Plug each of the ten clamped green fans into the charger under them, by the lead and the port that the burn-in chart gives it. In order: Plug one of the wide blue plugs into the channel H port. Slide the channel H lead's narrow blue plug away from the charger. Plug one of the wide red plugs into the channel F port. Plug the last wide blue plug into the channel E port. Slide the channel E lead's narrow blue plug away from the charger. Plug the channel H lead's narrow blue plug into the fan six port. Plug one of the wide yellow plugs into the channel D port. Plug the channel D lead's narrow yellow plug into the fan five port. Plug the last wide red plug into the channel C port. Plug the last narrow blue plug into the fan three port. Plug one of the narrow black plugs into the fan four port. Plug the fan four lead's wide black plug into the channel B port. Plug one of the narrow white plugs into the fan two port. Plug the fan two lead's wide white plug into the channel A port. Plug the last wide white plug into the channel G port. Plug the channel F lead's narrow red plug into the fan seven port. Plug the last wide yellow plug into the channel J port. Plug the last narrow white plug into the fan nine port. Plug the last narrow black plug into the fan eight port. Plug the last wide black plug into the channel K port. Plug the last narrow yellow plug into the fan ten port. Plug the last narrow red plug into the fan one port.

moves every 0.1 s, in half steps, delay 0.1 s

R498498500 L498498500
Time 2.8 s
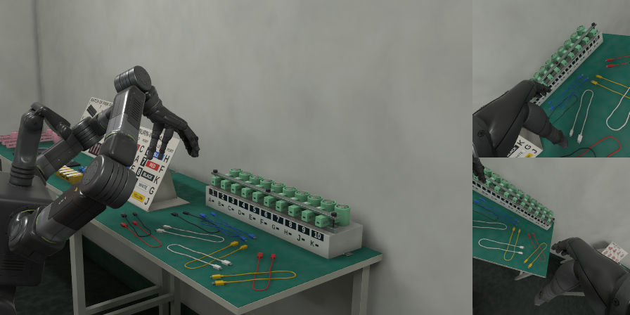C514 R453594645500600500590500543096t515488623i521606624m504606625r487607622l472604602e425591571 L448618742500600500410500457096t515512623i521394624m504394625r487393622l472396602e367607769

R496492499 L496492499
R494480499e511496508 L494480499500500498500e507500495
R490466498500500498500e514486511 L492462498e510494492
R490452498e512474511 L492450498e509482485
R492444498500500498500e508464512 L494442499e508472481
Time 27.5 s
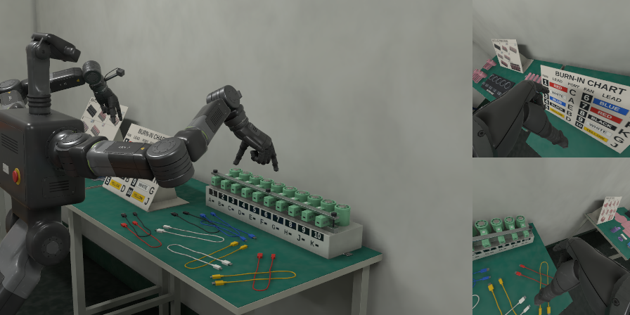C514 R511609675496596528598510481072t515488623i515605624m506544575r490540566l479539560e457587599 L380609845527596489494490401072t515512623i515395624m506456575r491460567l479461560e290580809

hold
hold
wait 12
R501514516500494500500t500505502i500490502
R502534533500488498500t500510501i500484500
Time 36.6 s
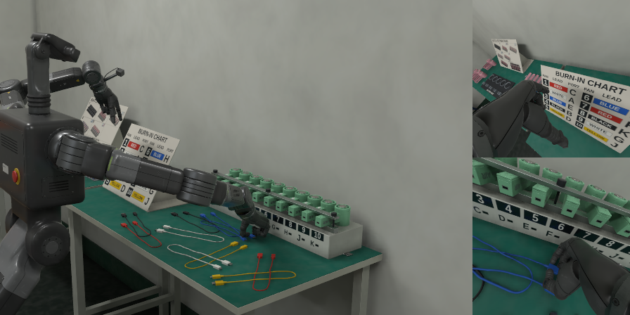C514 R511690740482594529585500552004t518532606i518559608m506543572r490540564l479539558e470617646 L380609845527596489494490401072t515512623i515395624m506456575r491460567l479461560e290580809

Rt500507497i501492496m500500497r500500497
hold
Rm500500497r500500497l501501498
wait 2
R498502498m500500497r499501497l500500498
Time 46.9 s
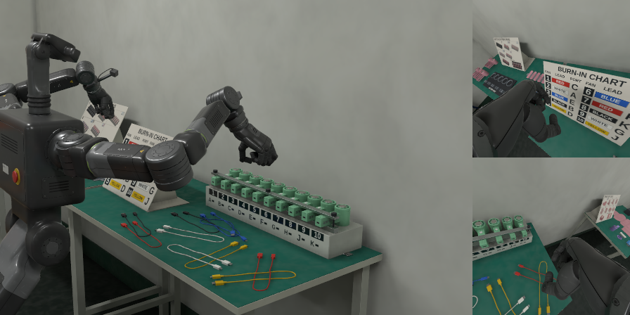C514 R511609673496596529597510479014t517527606i517567608m506544575r490540566l478539560e456589598 L375608841527596489494490401013t517473606i517433607m506457574r491460566l478461560e286584807

hold
L500498500
hold
B502497497
B508489486
B516476471
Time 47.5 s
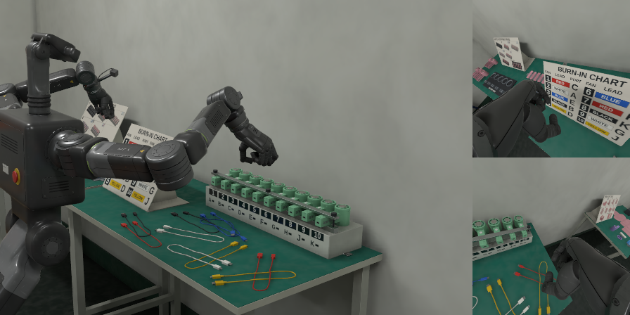C514 R512609673496596529597510479014t517527606i517567608m506544575r490540566l478539560e457589598 L375609841527596489494490401013t517473606i517433607m506457574r491460566l478461560e286584808

B523464457
B529454445
B532449439
B533447437
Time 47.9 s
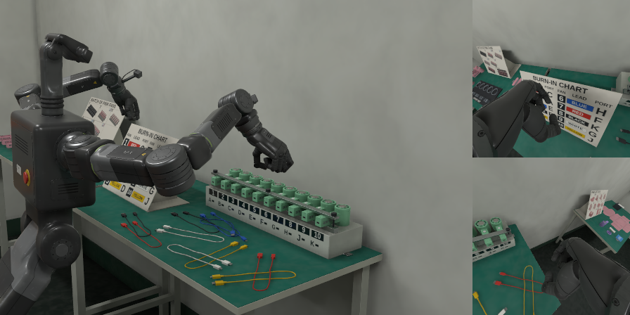C514 R524609650500596529594510468014t517527606i517567608m506544575r490540566l478539560e460589581 L407609832526596486483490402013t517473606i517433607m506457574r491460566l478461560e315583809

B531449440
B527455446
B521465458
B515477472
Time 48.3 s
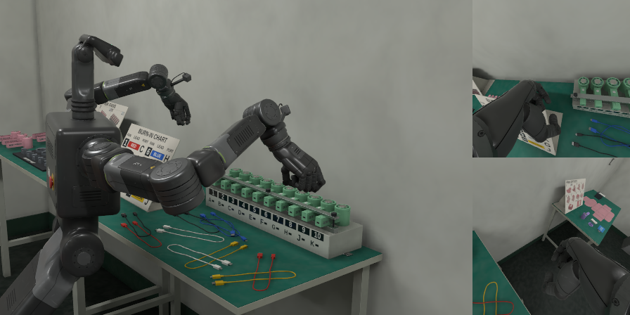C514 R538610612504596529588511453014t517527606i517567608m506544575r490540566l478539560e463589555 L454609811522596482467490406013t517473606i517433607m506457574r491460566l478461560e358584804

B507490488
hold
hold
hold
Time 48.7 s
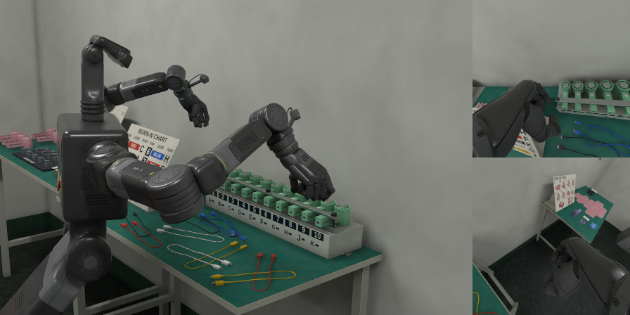C514 R540609600506596529585510449014t517527606i517567608m506544575r490540566l478539560e463589547 L466609803521596481462490408013t517473606i517433607m506457574r491460566l478461560e370584801

hold
hold
hold
hold
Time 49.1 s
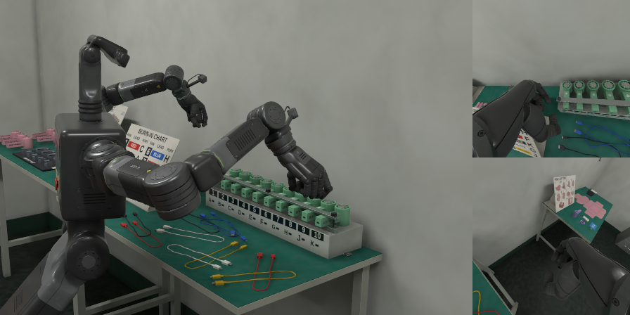C514 R540609601506596529585510449014t517527606i517567608m506544575r490540566l478539560e463589547 L466609803522596480462490408013t517473606i517433607m506457574r491460566l478461560e371584801

hold
L506516489500508498500
L516534471500518498500
L526558450501530496500
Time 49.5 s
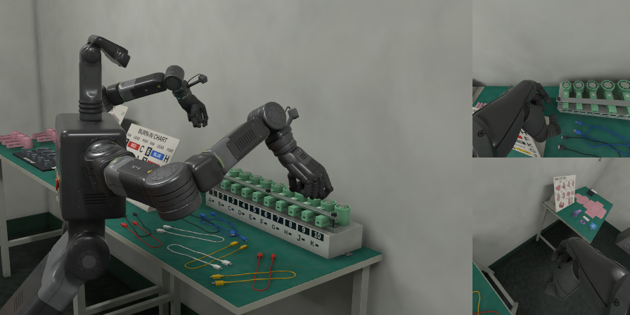C514 R540609601506596529585510449014t517527606i517567608m506544575r490540566l478539560e463589547 L466609803522596480461490409013t517473606i517433607m506457574r491460566l478461560e371584801

L535572438501538494500
L538582430499544494500
L541586428499546494500
L541586427498546491500
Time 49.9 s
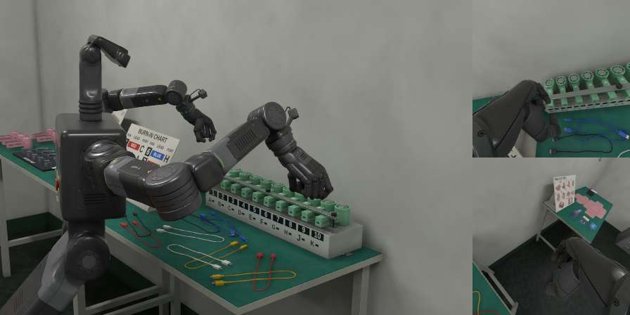C514 R540609600506596529585510449014t517527606i517567608m506544575r490540566l478539560e463589547 L472622792519595476440492420013t517473606i517433607m506457574r491460566l478461560e371586802

L541584428498544491500
L539584428498544491500e538496501
L541586428497544493500
L541584428497544493500
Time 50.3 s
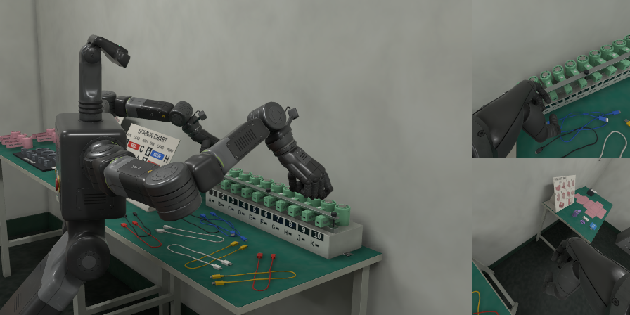C514 R540609601506596529585510449014t517527606i517567608m506544575r490540566l478539560e463589547 L481641775514594469417495445013t517473606i517433607m506457574r491460566l478461560e380586802

L541586428497546493500e567514501
L541586428495546493500e572520498
L540584430495544493500
L537580434495540493500
